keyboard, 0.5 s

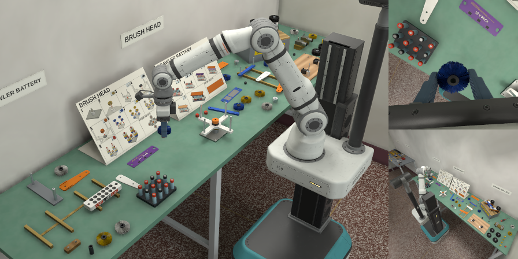R -112 1031 1455, 0 100 0, -3 0 100, 51. Base. Camera 1239, 0 58 82, 100 0 0

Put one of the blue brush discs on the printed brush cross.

> x4 B -128 0 -0.1
